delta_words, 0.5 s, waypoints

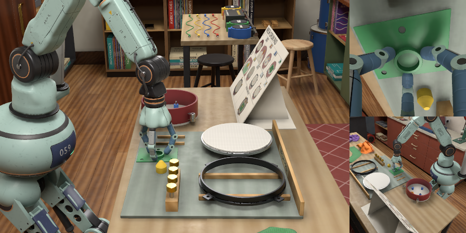R -71 661 1342, 1 100 0, 74 -1 -67, 41, tips 0 -28 147, 25 14 147, -25 14 147. Base. Camera 1538, -1 38 93, 100 3 0

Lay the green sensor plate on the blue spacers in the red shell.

R close 20t500514495i483490493m517490492
